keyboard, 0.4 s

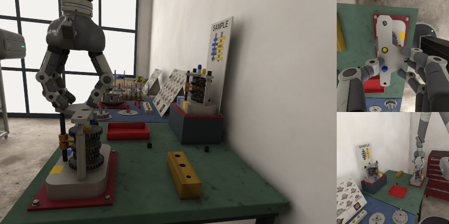R -200 100 454, -2 100 -1, -98 -2 -20, 54, tips 0 -32 175, 30 24 176, 0 46 179, -30 23 176. Base. Camera 300, 2 25 97, 100 -8 0

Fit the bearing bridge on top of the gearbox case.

> a1 f10 x15
